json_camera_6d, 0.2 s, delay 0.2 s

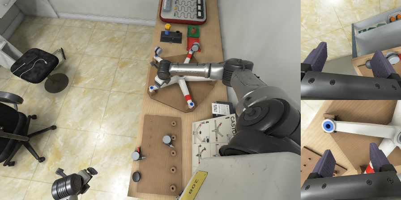R 75 -119 896, 0 25 97, 66 -73 19, 74. L -317 399 683, 0 41 91, 62 -72 32, 94. Base. Head -52 66. Camera 953, 0 -41 -91
{"right": {"position": [0.075, -0.119, 0.896], "rotation": [-0.753, -0.637, 0.167, 0.658, -0.728, 0.191], "gripper": 0.074}, "left": {"position": [-0.317, 0.399, 0.683], "rotation": [-0.788, -0.562, 0.251, 0.615, -0.720, 0.321], "gripper": 0.094}, "base": [0.000, 0.000, 0.000], "head": [-0.907, 1.152]}

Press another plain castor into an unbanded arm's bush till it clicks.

{"right": {"position": [0.076, -0.120, 0.896], "rotation": [-0.753, -0.637, 0.167, 0.658, -0.729, 0.190], "gripper": 0.074}, "left": {"position": [-0.317, 0.399, 0.683], "rotation": [-0.788, -0.562, 0.250, 0.616, -0.720, 0.320], "gripper": 0.094}, "base": [-0.039, 0.065, 0.000], "head": [-0.907, 1.152]}
